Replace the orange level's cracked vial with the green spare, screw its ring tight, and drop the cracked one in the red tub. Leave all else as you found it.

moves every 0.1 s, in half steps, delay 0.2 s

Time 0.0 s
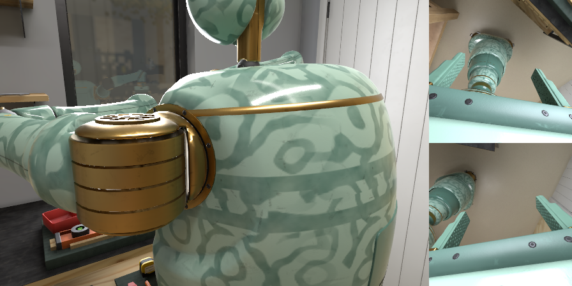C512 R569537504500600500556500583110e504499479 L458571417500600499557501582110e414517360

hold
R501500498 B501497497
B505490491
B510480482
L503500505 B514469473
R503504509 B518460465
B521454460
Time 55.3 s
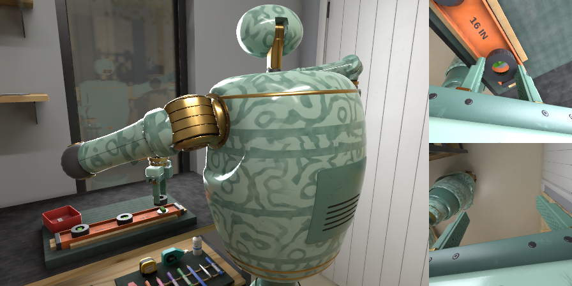C512 R638537540500600500582500557110e568499539 L454600484500600500523500597049e418544420

L501522498
L500514500
L500508500
hold
hold
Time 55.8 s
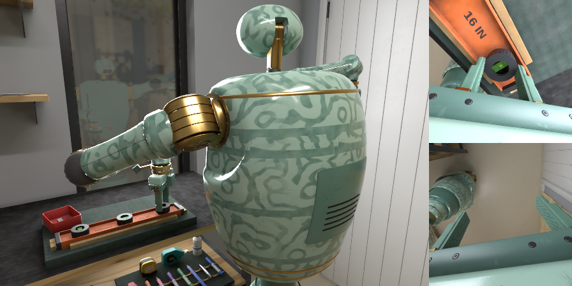C512 R638537540500600500582500557110e568499539 L456607484500600500523500597049e420549420

hold
L501504498500542500500
L501504498500584500500
L501504498499602502500e506516495
L499504498499608502500
L499504498498612501500
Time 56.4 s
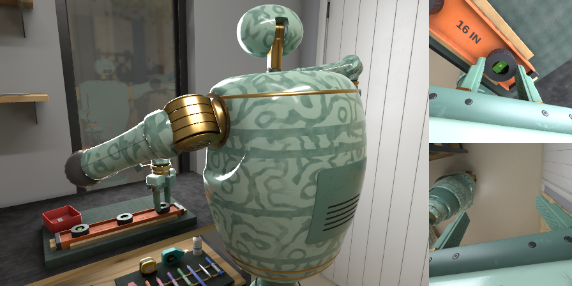C512 R638537540500600500582500557110e568499539 L456607483500600500552500586049e420549420

L499504498498610501500
L499504498499610502500e507516498
L499504498499610502500
L499504498499612504500
L499504498499610504500
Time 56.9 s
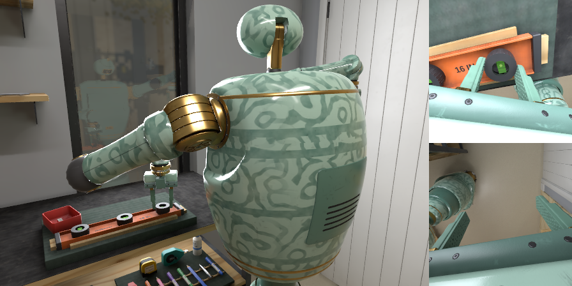C512 R638537540500600500582500557110e568499539 L456607483501600500600499501049e421553419

L499502498499610504500e509516497
L501502498501610502500
L501502498501612502500
L501504498501612502500
L501504498499610502500e507516496
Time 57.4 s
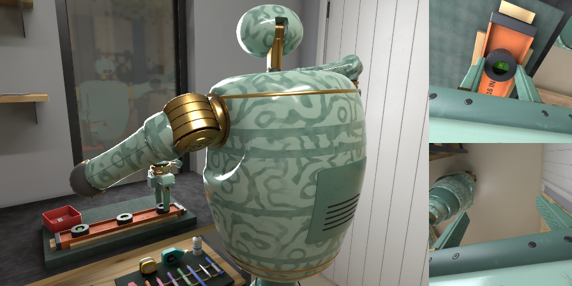C512 R638537540500600500582500557110e568499539 L456607483501600500560499420049e423556418

L501504498499610502500
L501502498500612500500
L501502498500612500500e510518495
L499502498499610502500
L499502498499610502500
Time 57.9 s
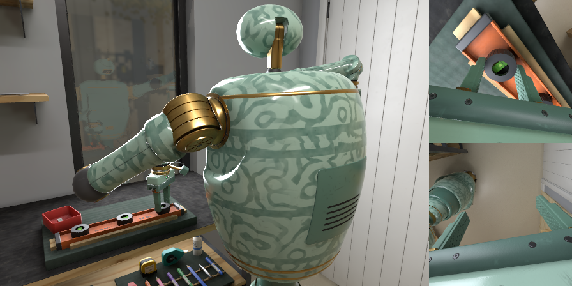C512 R638537540500600500582500557110e568499539 L456607484500600500462500407049e425559418

L499502498500610500500
L499502498499610502500e509518497
L499502498499610502500
L499502498499610502500
L499502498499606502500
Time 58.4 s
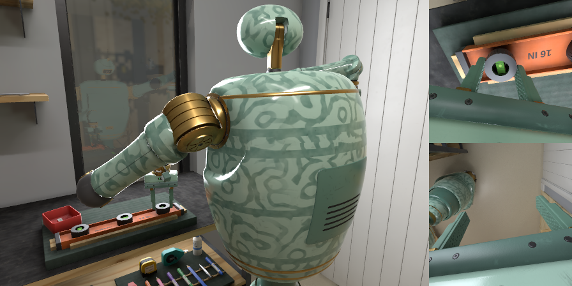C512 R638537540500600500582500557110e568499539 L456607484500600500401500485049e427563418

L499502498499596502500e514516496
L499502498501568502500
L499502498501538502514
L499502498499516502500
hold
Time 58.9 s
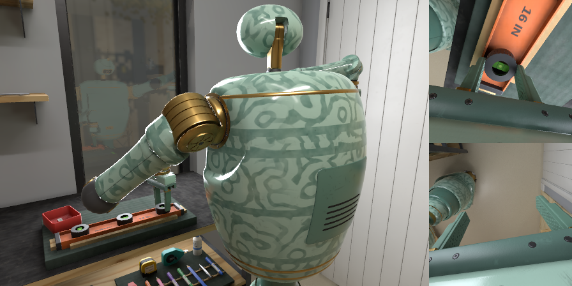C512 R638537540500600500582500557110e568499539 L456607484501600500433501575049e430566417

hold
L500498500502494501500
L500500500502460501500
L501500498500424500500
L501498498500402500500
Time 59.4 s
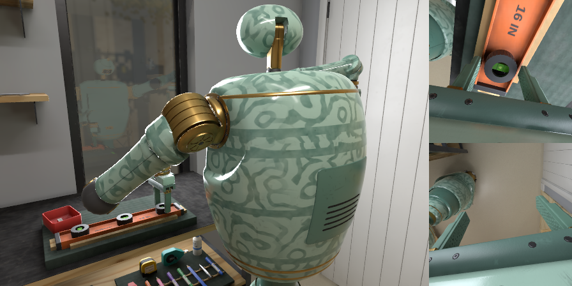C512 R638537540500600500582500557110e568499539 L456607483500600500437500578063e430566417

L500498500501396498500e491490502
L500498500501392498500
L500498500500392500500
L500498500500392500500
L501500498501392498500e494492500
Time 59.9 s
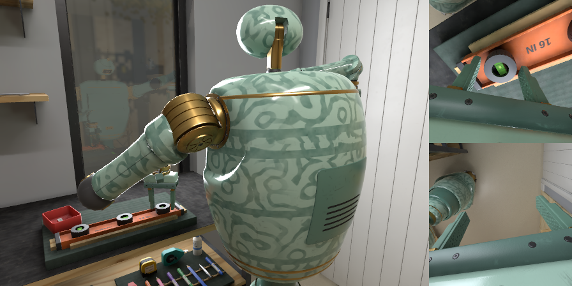C512 R638537540500600500582500557110e568499539 L456607483500600500400500501063e427563417

L501498498501390498500
L501498498500392500500
L500498500500390500500e495488503
L502500501501390498500
L502500501501392498500
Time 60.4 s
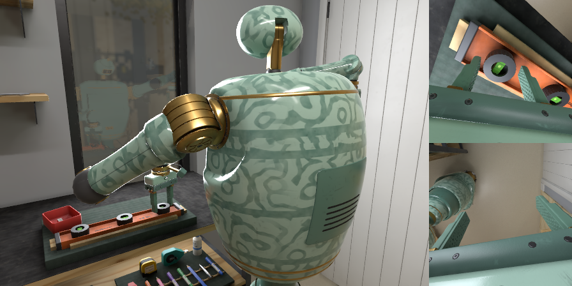C512 R638537540500600500582500557110e568499539 L456607483500600500448500415063e425559418

L500498500500392500500
L498498499500392500500e495492503
L501500498501392498500
L501500498501392498500
L500498500500392500500
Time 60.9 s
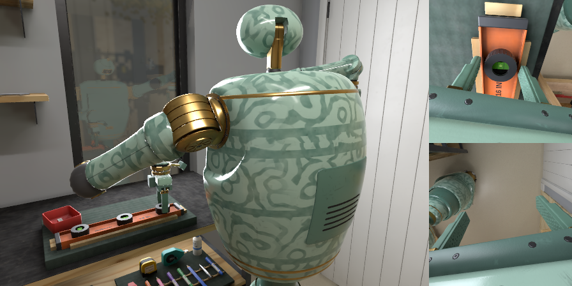C512 R638537540500600500582500557110e568499539 L456607483500600500548500412063e423556419

L502498501501394498500
L500498500501394498500e498494501
L501500498501392498500
L501500498501392498500
L500498500500398500500
